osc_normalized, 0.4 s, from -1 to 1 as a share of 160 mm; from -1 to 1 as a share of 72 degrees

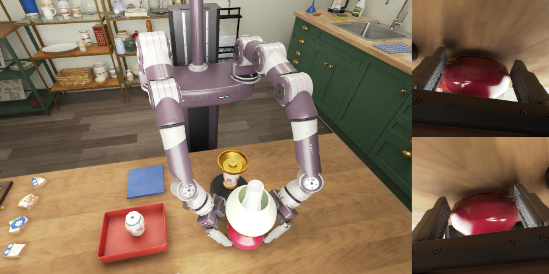R 582 -3 823, 27 59 -76, -91 42 0, 94. L 592 96 824, 14 -64 -76, 98 21 1, 94. Base. Camera 901 -139 1525, -73 13 -67, 18 98 0

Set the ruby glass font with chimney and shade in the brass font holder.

[0.001, -0.003, 0.235, 0.000, 0.000, 0.000, -1.00, 0.002, 0.001, 0.236, 0.000, 0.000, 0.000, -0.99, 0.000, 0.000, 0.000]
